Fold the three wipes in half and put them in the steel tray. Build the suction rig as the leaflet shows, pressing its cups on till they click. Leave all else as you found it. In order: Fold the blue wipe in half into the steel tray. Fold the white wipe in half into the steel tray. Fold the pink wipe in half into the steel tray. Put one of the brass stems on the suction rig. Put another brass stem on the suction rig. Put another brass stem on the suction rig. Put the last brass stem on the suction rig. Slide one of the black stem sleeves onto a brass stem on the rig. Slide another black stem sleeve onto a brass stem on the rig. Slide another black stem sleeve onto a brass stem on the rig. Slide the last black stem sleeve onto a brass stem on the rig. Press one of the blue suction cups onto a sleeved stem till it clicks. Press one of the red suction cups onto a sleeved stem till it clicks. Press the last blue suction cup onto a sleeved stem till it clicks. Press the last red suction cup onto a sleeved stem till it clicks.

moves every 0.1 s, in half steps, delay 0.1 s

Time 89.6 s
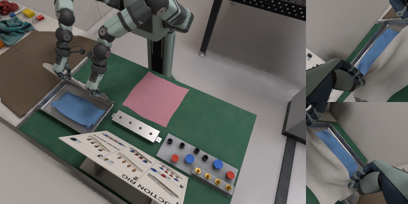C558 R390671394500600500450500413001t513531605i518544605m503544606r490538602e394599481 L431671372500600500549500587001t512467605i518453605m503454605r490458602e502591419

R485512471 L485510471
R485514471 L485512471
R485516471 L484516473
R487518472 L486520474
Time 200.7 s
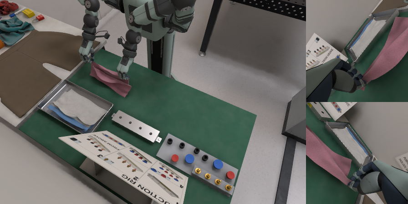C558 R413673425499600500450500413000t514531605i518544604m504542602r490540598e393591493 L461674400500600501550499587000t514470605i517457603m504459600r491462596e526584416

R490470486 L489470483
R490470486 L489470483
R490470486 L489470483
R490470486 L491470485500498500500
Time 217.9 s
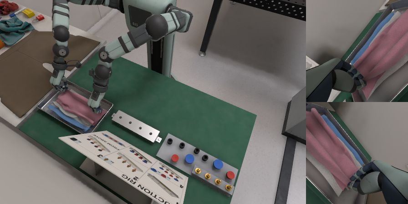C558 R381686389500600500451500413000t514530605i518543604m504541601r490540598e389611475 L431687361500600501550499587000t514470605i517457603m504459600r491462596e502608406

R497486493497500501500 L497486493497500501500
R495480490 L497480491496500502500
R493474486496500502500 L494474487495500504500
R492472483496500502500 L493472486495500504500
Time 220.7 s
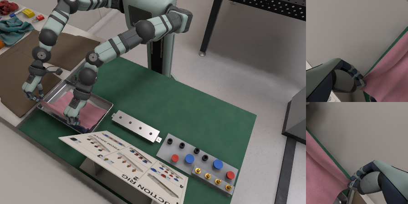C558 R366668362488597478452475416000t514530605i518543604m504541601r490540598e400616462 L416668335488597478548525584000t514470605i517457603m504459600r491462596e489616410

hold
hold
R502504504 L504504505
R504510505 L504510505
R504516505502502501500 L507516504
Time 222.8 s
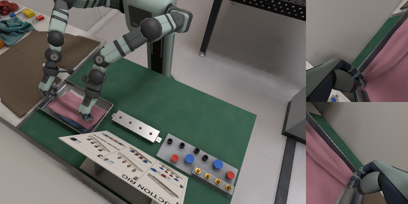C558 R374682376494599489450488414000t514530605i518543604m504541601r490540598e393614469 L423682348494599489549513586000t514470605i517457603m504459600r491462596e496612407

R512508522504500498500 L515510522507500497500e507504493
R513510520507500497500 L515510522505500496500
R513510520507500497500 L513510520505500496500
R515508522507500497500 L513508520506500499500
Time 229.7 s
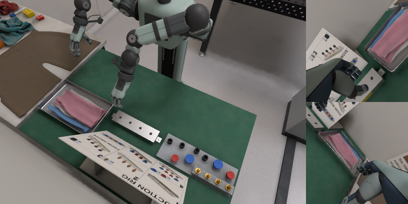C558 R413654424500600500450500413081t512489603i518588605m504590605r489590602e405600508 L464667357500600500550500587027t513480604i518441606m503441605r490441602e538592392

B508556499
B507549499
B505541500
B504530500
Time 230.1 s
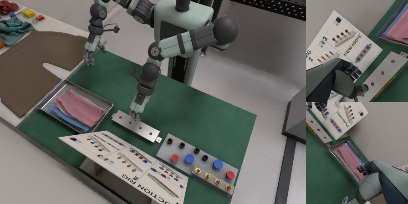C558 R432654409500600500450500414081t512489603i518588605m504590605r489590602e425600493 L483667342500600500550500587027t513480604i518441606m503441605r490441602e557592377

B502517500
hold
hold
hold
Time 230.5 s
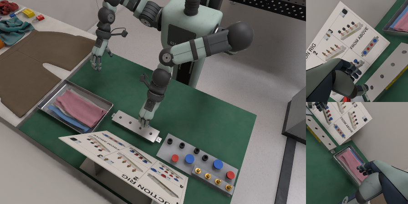C558 R439654404500600500450500414081t512489603i518588605m504590605r489590602e432600488 L491667336500600500550500587027t513480604i518441606m503441605r490441602e564591372

hold
hold
hold
hold
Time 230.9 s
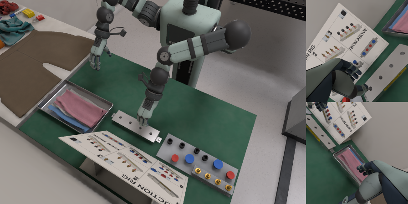C558 R438654404500600500450500414081t512489603i518588605m504590605r489590602e432600488 L490667337500600500550500587027t513480604i518441606m503441605r490441602e564592372

hold
hold
hold
hold
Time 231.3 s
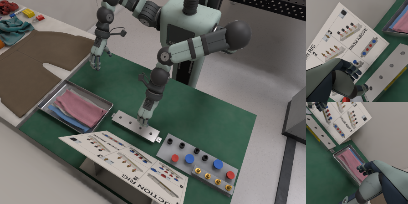C558 R438654404500600500450500414081t512489603i518588605m504590605r489590602e432600488 L490667337500600500550500587027t513480604i518441606m503441605r490441602e564592372

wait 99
Li500499500
Lt500506501i500492501m500496500r500503499
Lt500516501i501482501m500486501r500515490
Lt500525500i502477500m501476501r501526472
Lt500525498i502479498m502474500r502523462
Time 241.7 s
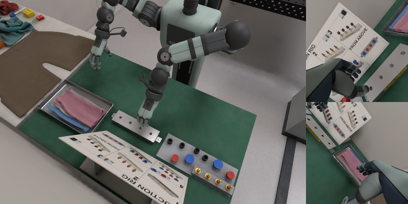C558 R438654404500600500450500414081t512489603i518588605m504590605r489590602e432600488 L490667337500600500550500587038t513485605i518433607m503437606r490445600e564592372

Li501486497m502481498r502511466
Lm501490498r501501481
Lr500500492
Lm500499500r500499496
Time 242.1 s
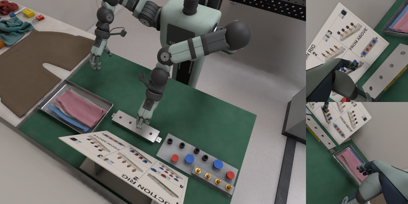C558 R438654404500600500450500414081t512489603i518588605m504590605r489590602e432600488 L490667337500600500550500587081t513509604i520413605m505412606r492468562e564592372

hold
hold
L519500489t500495501i500504501m500501500
L537500476t500492501i500508501m500505500
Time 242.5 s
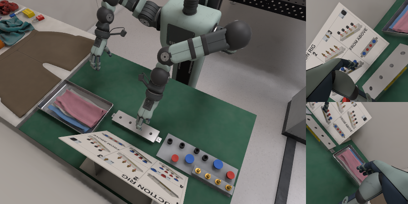C558 R438654404500600500450500414081t512489603i518588605m504590605r489590602e432600488 L490667337500600500550500587081t513510603i520411604m505410605r492466556e564592372

L555498460t500489501i500511501m500508500
L568500451t500489500i500512500m500511500
L574502446t500489500i500511500m500511500
L572502444t500489500i500511500m500511500
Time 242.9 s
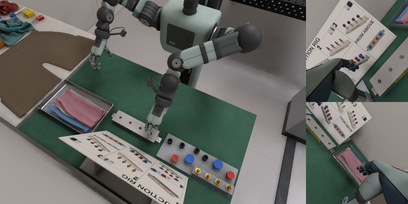C558 R438654404500600500450500414081t512489603i518588605m504590605r489590602e432600488 L500667329500600500550500587067t513500605i519422605m505418605r492466556e573592368

L569502445t500488500i500511500m500511500
L568504444500498500500t500493500i500505500m500512500
L568506444t500495500i500505500m500511500
L568506444t500497500i500504500m500505500e549524484
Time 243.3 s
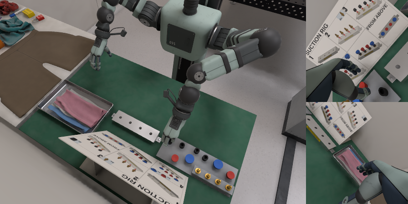C558 R439654404500600500450500414081t512489603i518588605m504590605r489590602e432600488 L515668317500600500550500587041t513487605i519435605m505431605r492466556e586594365

L566508443t500497500m500503500
L564516442t500491499i500504500m500504499r500500499
L560522441t499500500i500501500m500501500
L557526442t500496500i500502500m500502500
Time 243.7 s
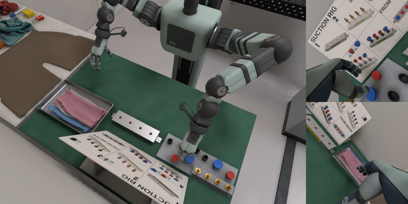C558 R439654404500600500450500414081t512489603i518588605m504590605r489590602e432600488 L529671304500600500549500587032t513483604i519439605m505438605r492466556e596599363

L552526446t500503500i500499500m500499500
L546524456m500499500
L534520467t500502500
L523514477
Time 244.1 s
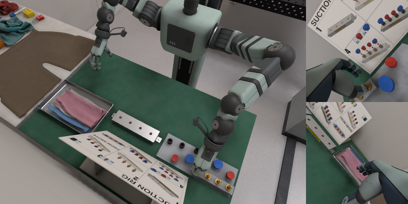C558 R439654404500600500450500414081t512489603i518588605m504590605r489590602e432600488 L541677292500600500549500587031t513482604i519439605m505439605r492466555e600604360

L512506489
hold
hold
hold
hold
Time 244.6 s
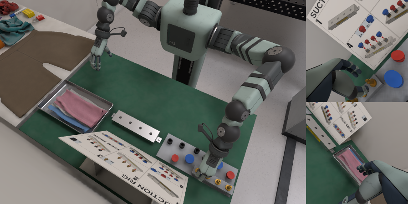C558 R439654404500600500450500414081t512489603i518588605m504590605r489590602e432600488 L544679289500600500549500587032t512483604i519439605m505438605r492466555e600606359

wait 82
L499506502t500499500
L498514503t500498500i500501500
L498522503t501490498i500504499m500504499r500500499
L499528502500502500500t500499500i500502500m500502500r500500501
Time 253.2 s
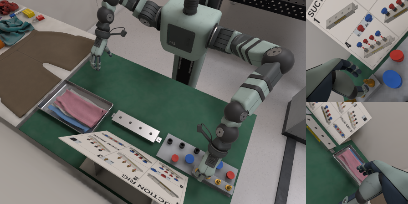C558 R439654404500600500450500414081t512489603i518588605m504590605r489590602e432600488 L543681289500600500549500587031t513482604i519439605m505438605r492466555e600607359

L499528502t500493499i500503500m500503500r500500499
L502526501t500504501i500499501m500500501r500500501
L501518503
L501512503
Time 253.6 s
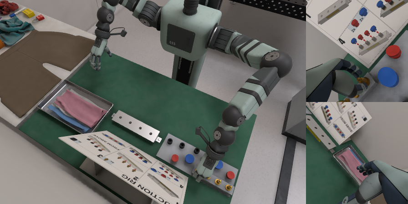C558 R439654404500600500450500414081t512489603i518588605m504590605r489590602e432600488 L543687289500600500550500587024t513478604i519441605m505441605r492466555e600610358

Lt500502500
L502500501
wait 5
Lt500497500i500505500m500504500
Lt500495500i500506500m500505500
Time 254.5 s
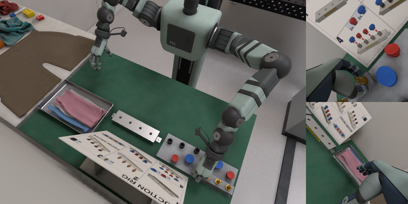C558 R439654404500600500450500414081t512489603i518588605m504590605r489590602e432600488 L543688289500600500550500587028t513481604i519440606m505440605r492466556e600610357

Li500506500m500505500
Lt500496500i500506500m500505500
Lt500497500i500506500m500505500
Lt500497500i500506500m500505500
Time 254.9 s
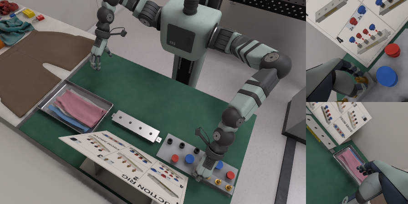C558 R439654404500600500450500414081t512489603i518588605m504590605r489590602e432600488 L543688289500600500550500587017t513476604i520447606m505446605r492466556e600610357

Lt500496500i500507499m500506499
Lt500496500i500507499m500506499
Lt499500500i500505500m500505500
Li500501500m500504501
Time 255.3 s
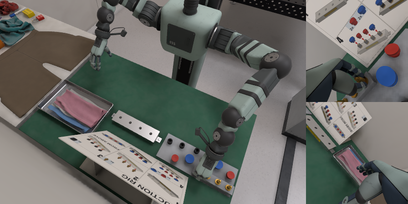C558 R439654404500600500450500414081t512489603i518588605m504590605r489590602e432600488 L543688289500600500550500587009t513474604i520453606m505452605r492466556e600610357

Lt500494498i499503498m500501499
Lt502485496i498506497m500503497r500500498
Lt502483494m500504496
Lt502485495r500500497
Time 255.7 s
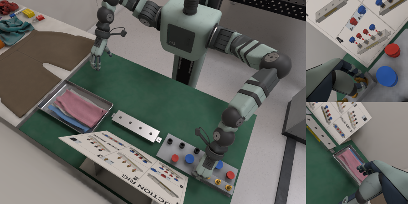C558 R439654404500600500450500414081t512489603i518588605m504590605r489590602e432600488 L543688289500600500550500587006t513473604i520455605m505454605r492466555e600610357

Li499508497m499506497
Lt501488496m499507497r500500498
Lr500500498
hold
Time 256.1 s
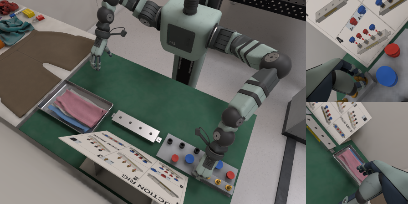C558 R439654404500600500450500414081t512489603i518588605m504590605r489590602e432600488 L543688289500600500550500587005t513471604i521455606m505453605r492466552e600610357

Lr500500498
hold
Li497507497r500500498
hold
hold
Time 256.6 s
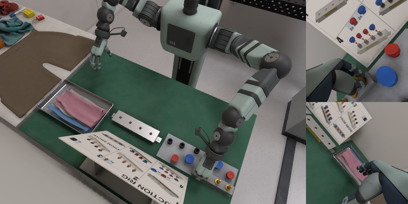C558 R439654404500600500450500414081t512489603i518588605m504590605r489590602e432600488 L543688289500600500550500587004t513471604i521455605m505453605r492466550e600610357

Lt502487496r500499498
hold
Lt502486496i498508497
Lm500508496r500499499
Lt503485495
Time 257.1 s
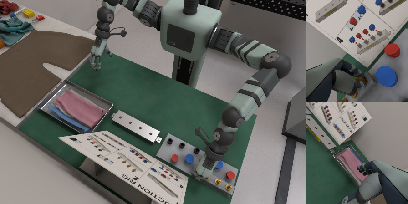C558 R439654404500600500450500414081t512489603i518588605m504590605r489590602e432600488 L543688289500600500550500587005t512472604i520455605m505453605r492465547e600610357

Lr499499500
L499494502
L501482503
L498466503498498499500
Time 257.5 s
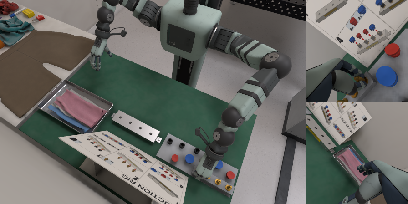C558 R439654404500600500450500414081t512489603i518588605m504590605r489590602e432600488 L543688289500600500550500587005t513472604i520455606m506453605r491464547e599610357

L493452510
L484450518e496482509
L471464529
L463480535
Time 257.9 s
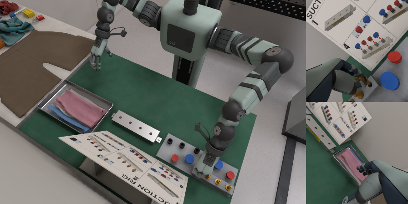C558 R439654404500600500450500414081t512489603i518588605m504590605r489590602e432600488 L541679291500600499549500587005t513472604i520455606m506453605r491464547e599606359

L458490539
L457496541
L457498541
L454496541
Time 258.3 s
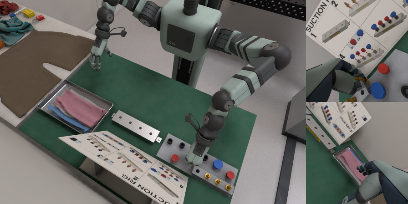C558 R439654404500600500450500414081t512489603i518588605m504590605r489590602e432600488 L532677299501600500549500587005t513472604i520455606m506453605r491464547e596603360

L453496543
L452498545
L452500545
L452498545
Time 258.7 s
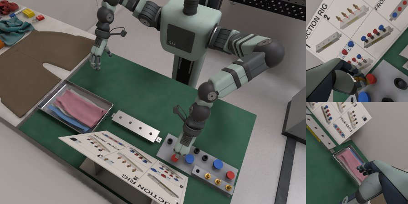C558 R439654404500600500450500414081t512489603i518588605m504590605r489590602e432600488 L522677308501600500549500587005t513472604i520455606m506453605r491464547e589600361

L453498543
L451498542
L454498541501500503500e460500503
L454500541e462502504
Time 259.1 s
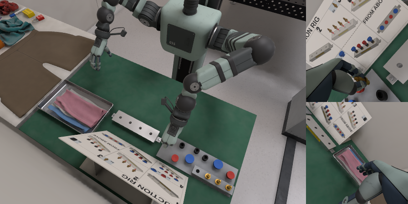C558 R439654404500600500450500414081t512489603i518588605m504590605r489590602e432600488 L511677317501600500549500587005t513472604i520455606m506453605r491464547e580598363

L455506540e456504505
L457510536
L460512531
L468514527
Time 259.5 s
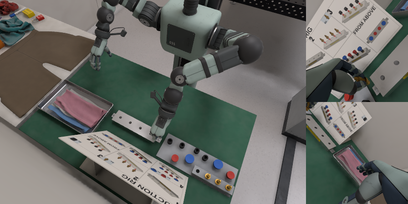C558 R438654404500600500450500414081t512489603i518588605m504590605r489590602e432600488 L500678325500600500549500587005t513472604i520455606m506453605r491464547e572598364

L478512519
L487508513
hold
hold
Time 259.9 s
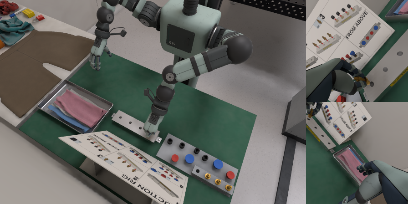C558 R438654404500600500450500414081t512489603i518588605m504590605r489590602e432600488 L494681329500600500549500587005t513472604i520455606m506453605r491464547e566599365

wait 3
L503498499
hold
L504498501
hold
hold
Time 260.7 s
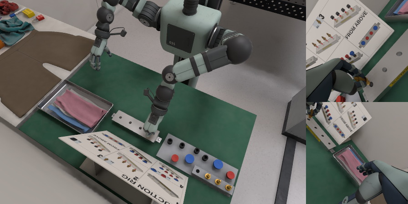C558 R438654404500600500450500414081t512489603i518588605m504590605r489590602e432600488 L494681329500600500549500587005t513472604i520455606m506453605r491464547e566599365

hold
hold
hold
Lm499509495
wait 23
L503500502497500501500
L503502502
L504504505496500502500
L504506505496500502500
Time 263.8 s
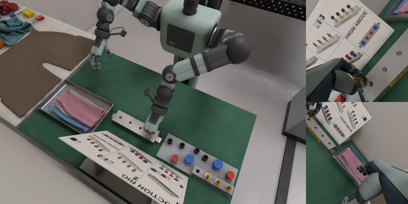C558 R438654404500600500450500414081t512489603i518588605m504590605r489590602e432600488 L495681329499600499549501587005t513472604i520455606m506453605r491464547e566599365

L505508503497500501500
L503508502
L502508501
L502508501
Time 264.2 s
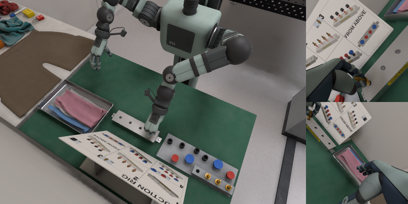C558 R438654404500600500450500414081t512489603i518588605m504590605r489590602e432600488 L495683330499600497549503587005t513472604i520455606m506453605r491464547e565600365

L503508502
L503506502
L502506501
L502508501
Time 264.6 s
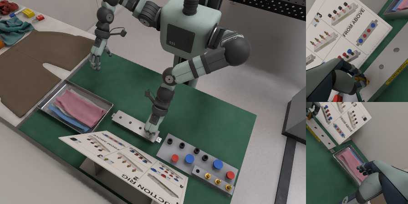C558 R438654404500600500450500414081t512489603i518588605m504590605r489590602e432600488 L495685330499600497549503587005t513472604i520455606m506453605r491464547e565601364

L502508501
L502508501
L503508499
L503506499
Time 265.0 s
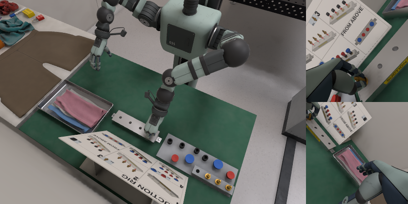C558 R438654404500600500450500414081t512489603i518588605m504590605r489590602e432600488 L495687330499600497549503587005t513472604i520455606m506453605r491464547e564602364

hold
L503502502m499510495
hold
Lt502484494m498511494
Lt502482493i498509496
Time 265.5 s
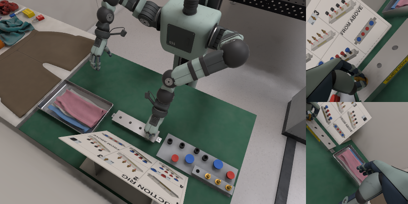C558 R438654404500600500450500414081t512489603i518588605m504590605r489590602e432600488 L495688330499600496549504587005t513472604i520455606m506453605r491464547e564602363

hold
Lm501508495
Lm502506497
hold
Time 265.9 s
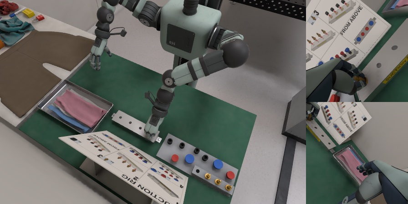C558 R438654404500600500450500414081t512489603i518588605m504590605r489590602e432600488 L495688330499600497549504587003t513471604i521455605m503456604r491464547e564602363

hold
Lt500482493i497511496
hold
hold
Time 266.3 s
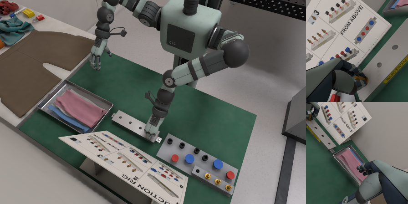C558 R439654404500600500450500414081t512489603i518588605m504590605r489590602e432600488 L495688330499600496549504587003t515471604i521454606m505455604r491464547e564602363

hold
hold
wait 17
L502498501500500500500
hold
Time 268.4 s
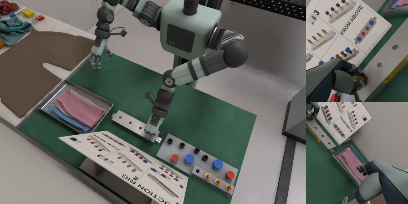C558 R439654404500600500450500414081t512489603i518588605m504590605r489590602e432600488 L495688330499600496549504587003t515471604i522455606m505455604r491464547e564602363

hold
hold
L502500501t501487496i497508497m499506497
Lt500495499i499503499m500502499
